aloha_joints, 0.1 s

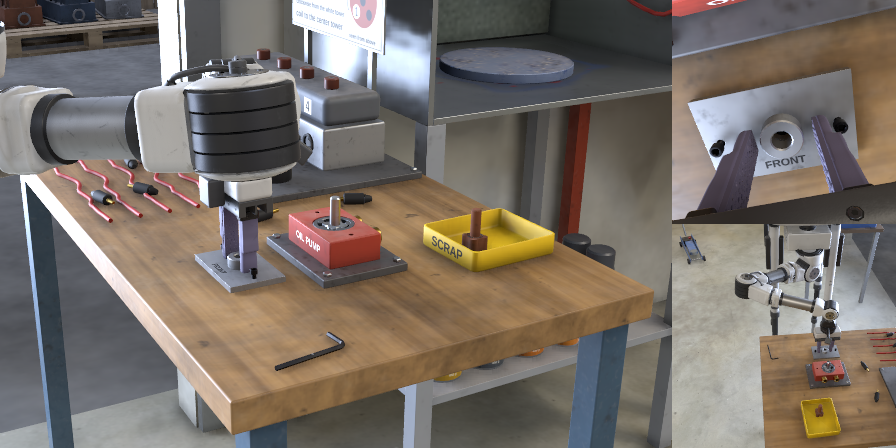R joints 60 98 -93 136 -87 82 73, 577 41 22, 1 0 -100, 3 -100 0, 44. Torso joints 583. Base. Camera 111 -1075 528, 45 82 -36, 88 -48 1
[1.055, 1.719, -1.628, 2.365, -1.517, 1.427, 1.276, 0.40, 0.583, 0.000, 0.000, 0.000]

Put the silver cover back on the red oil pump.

[1.057, 1.719, -1.628, 2.366, -1.517, 1.426, 1.276, 0.04, 0.583, 0.000, 0.000, 0.000]
